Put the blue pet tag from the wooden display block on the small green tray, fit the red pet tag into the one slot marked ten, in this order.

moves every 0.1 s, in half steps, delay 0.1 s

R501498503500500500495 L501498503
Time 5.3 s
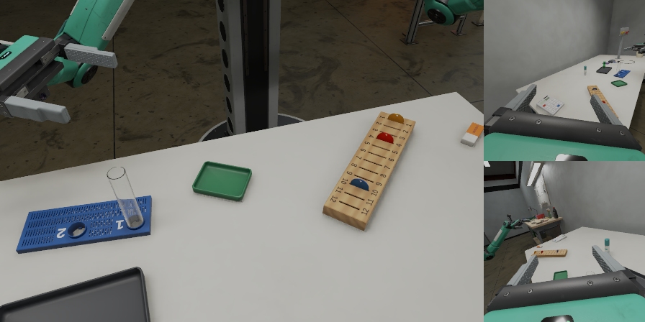C543 R451562356596507474473505404110e397604452 L625560400450511414419528551110e643608522

R510502503501500503500
R528508503502502505489
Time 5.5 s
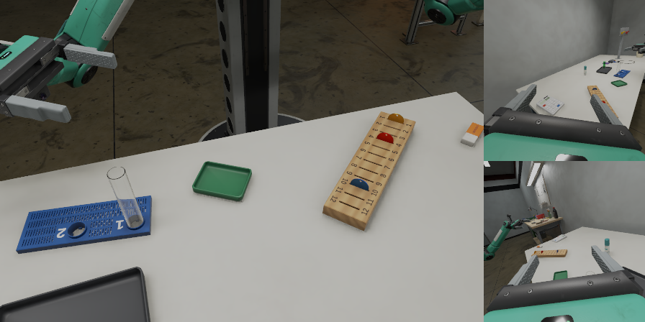C543 R452563356596508474473505404105e397604452 L625560400450511414419528551110e643608522

R551516502503504511500
R572524501504506513488
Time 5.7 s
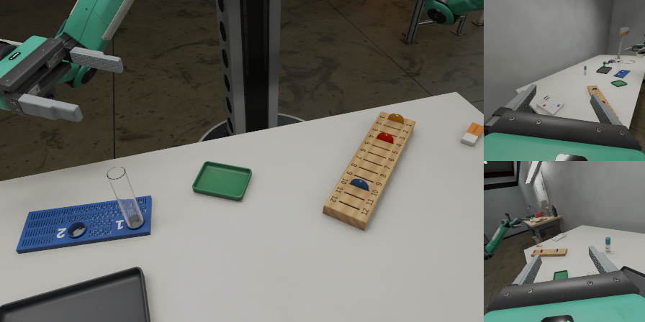C543 R457565356596511473472506404096e397604452 L625560400450511414419528551110e643608522

R589530503506508519500
R597534503508510520488
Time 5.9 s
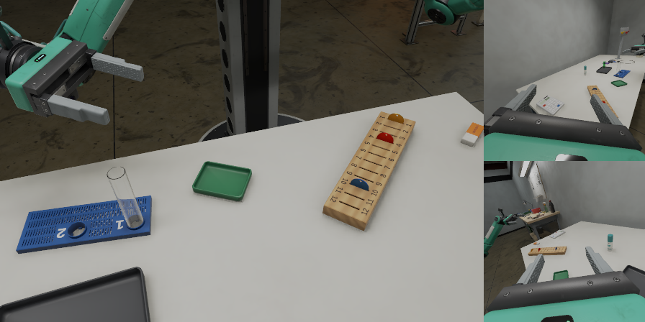C543 R463567356594516471470506405084e397604452 L625560400450511414419528551110e643608522

R602534503507510522500e502492479
R602536503507508522489
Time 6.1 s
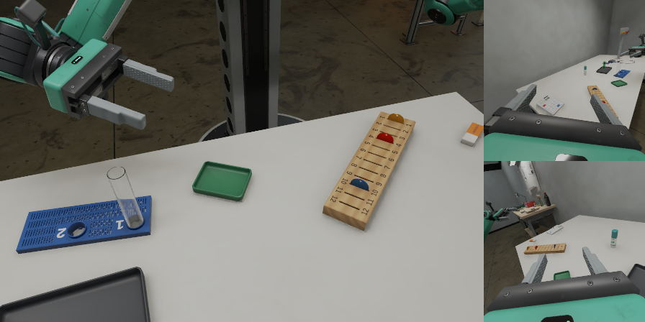C543 R477572356591526468465506406072e397603449 L625560400450511414419528551110e643608522

R602536503507508522500
R602536503507510522488
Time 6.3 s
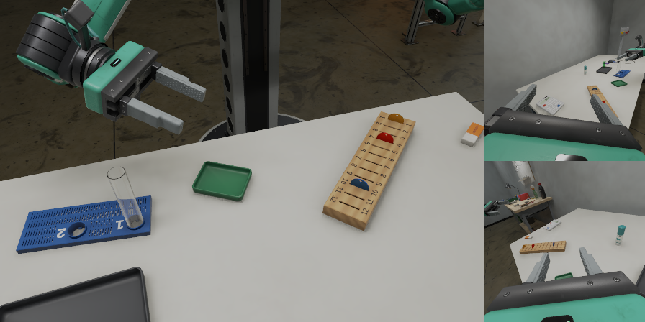C543 R485575356589532467463506407061e397602447 L625560400450511414419528551110e643608522

R602534503507510522500e536498444
R602534503507508522489e554506440
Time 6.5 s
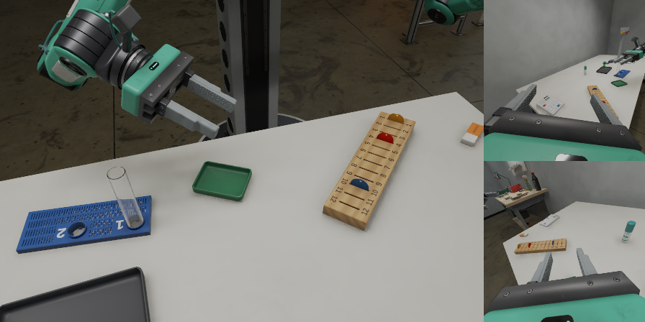C543 R499580356584542464459505409049e401601440 L625560400450511414419528551110e643608522

R602534503507508522500e568512438
R602534503507510522489
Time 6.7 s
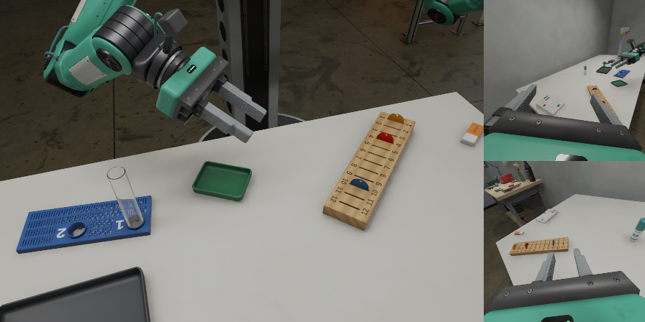C543 R509584356579549463456504410038e408602434 L625560400450511414419528551110e643608522

R602536503507510522500
R600538502508508520492
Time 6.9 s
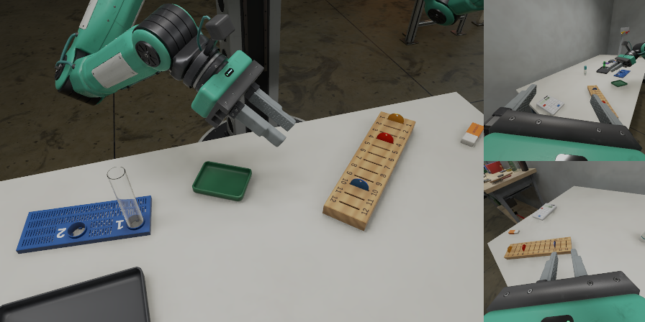C543 R518587356575554462453503412027e412603430 L625560400450511414419528551110e643608522

R593542499508508520500
R585544497507508517496
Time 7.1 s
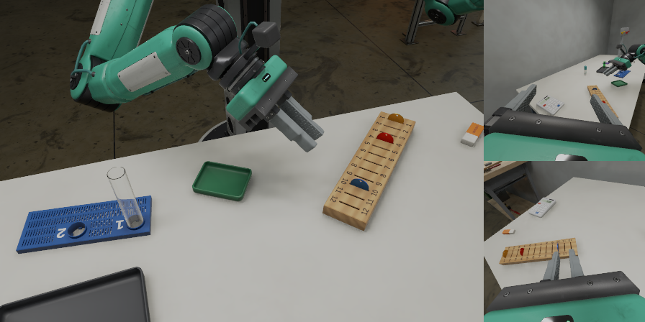C543 R531593356568562462450502414019e426605423 L626560400450511414419528551110e643608522

R569544497504506513500
R551542497503504508500
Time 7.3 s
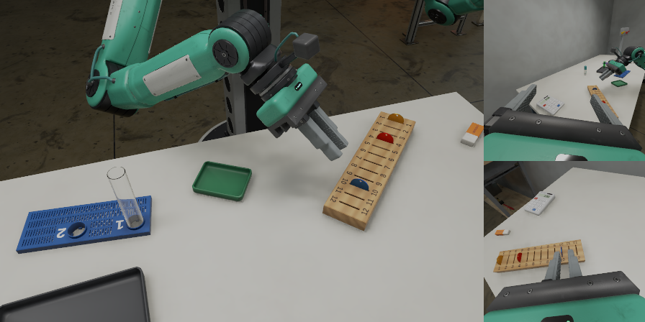C543 R539598355564566461448501415015e434606420 L626560400450511414419528551110e643608522

R534538495500502504500
R523532494
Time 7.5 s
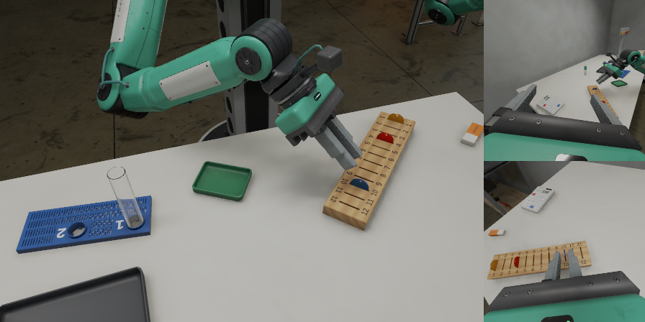C543 R543602355562568461447500415015e438607420 L626560400450511414419528551110e643608522

R512522495
R504510497500500500500
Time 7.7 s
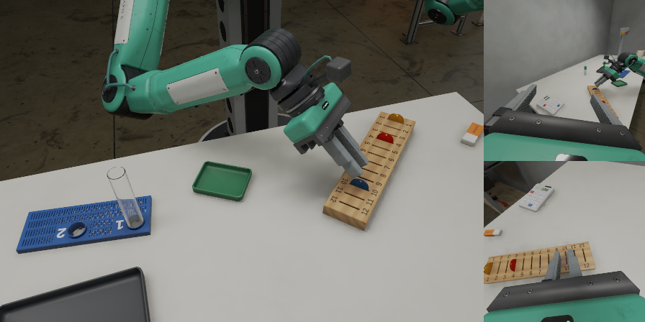C543 R545605354562568461447500415015e439608420 L626560400450511414419528551110e643608522

hold
hold
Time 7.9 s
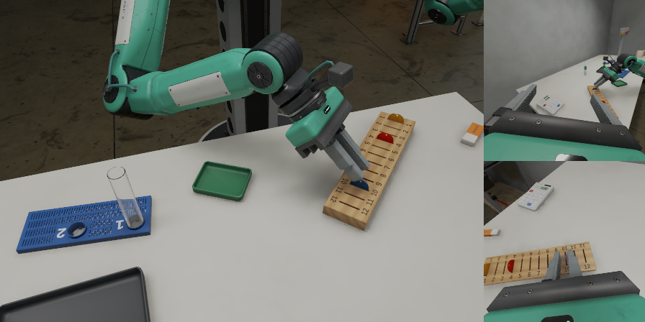C543 R545606354562568461447500415015e439608420 L626560400450511414419528551110e643608522

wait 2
R496496503
hold
R496496503
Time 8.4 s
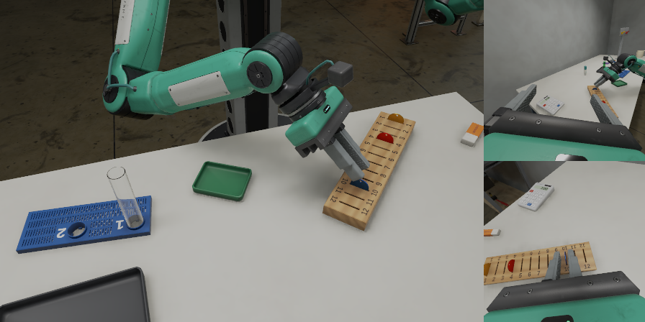C543 R544605354562568461447500415015e439608420 L626560400450511414419528551110e643608522

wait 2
R500498500
R506504497
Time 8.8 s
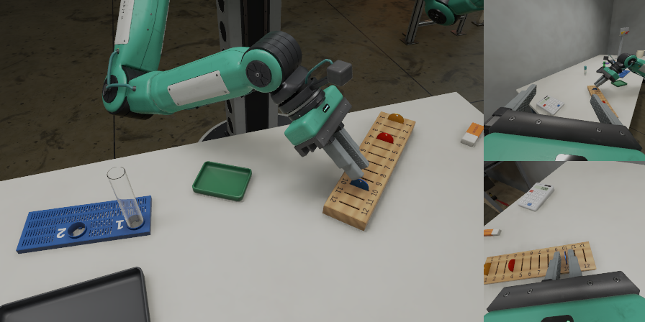C543 R544605354562568461447500415015e439608420 L626560400450511414419528551110e643608522

R512508495
R511514497502502501500
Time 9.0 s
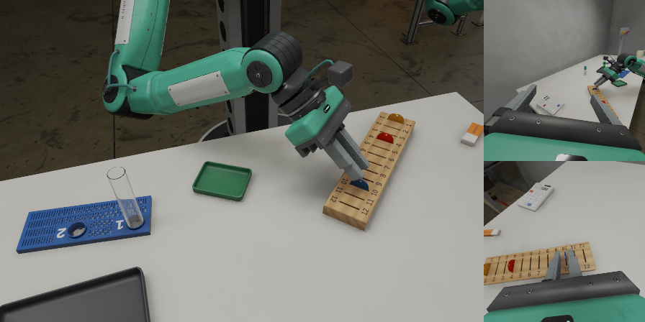C543 R545606353562568461447500415015e440608420 L625560400450511414419528551110e643608522

R505516498e512508506
R500518500e506510510
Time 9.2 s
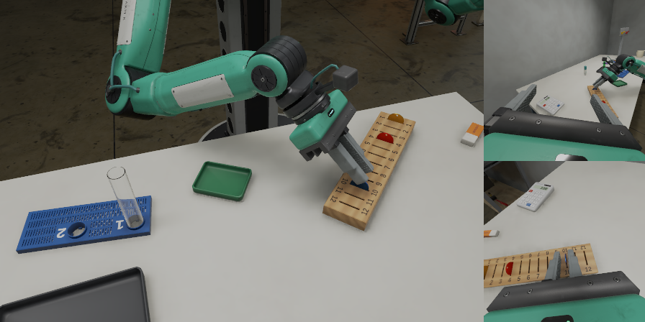C543 R546608353561569461446500416015e441609421 L626560400450511414419528551110e643608522

R497516501
R497510501
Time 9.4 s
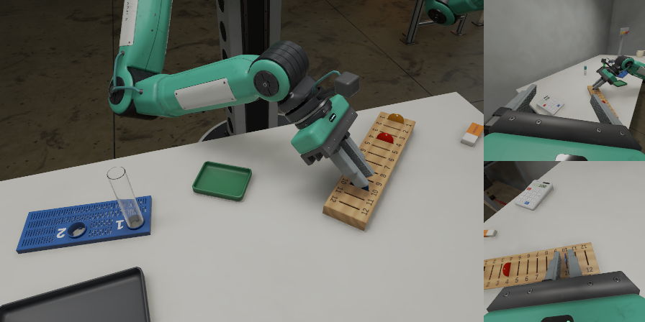C543 R547609353562569461446500416015e442609421 L626560400450511414419528551110e643608522

hold
hold
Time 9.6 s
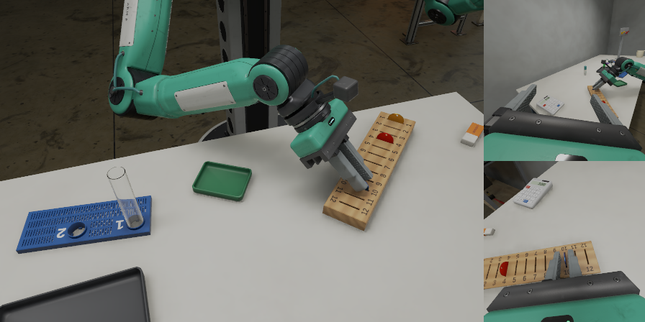C543 R546611353561569461446500416015e441610422 L626560400450511414419528551110e643608522

R499498502500500500485
hold
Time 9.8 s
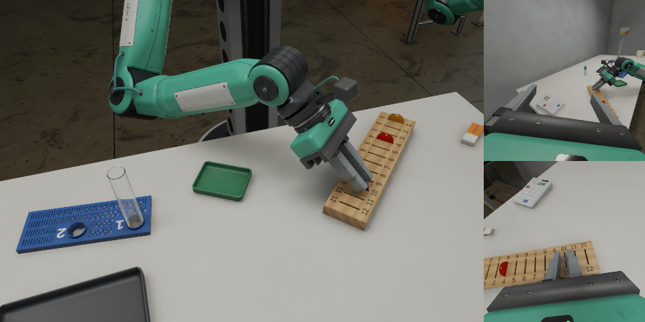C543 R546611353561569461446500416015e441610422 L626560400450511414419528551110e643608522

hold
hold
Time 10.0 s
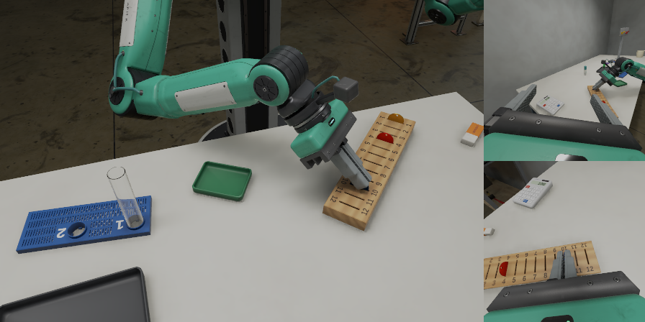C543 R546611353561569461446500416001e441610422 L626560400450511414419528551110e643608522

hold
hold
R499486502
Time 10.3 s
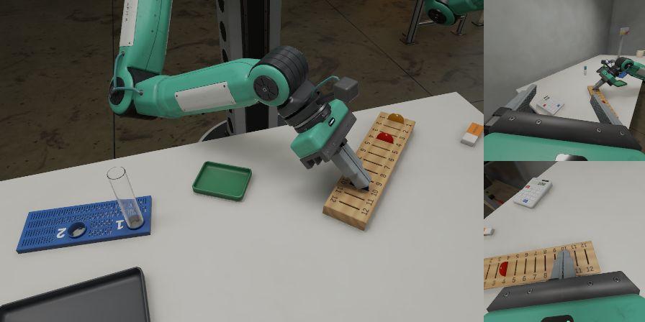C543 R546611353561569461446500416000e441610422 L626560400450511414419528551110e643608522

R496472503
R494456503
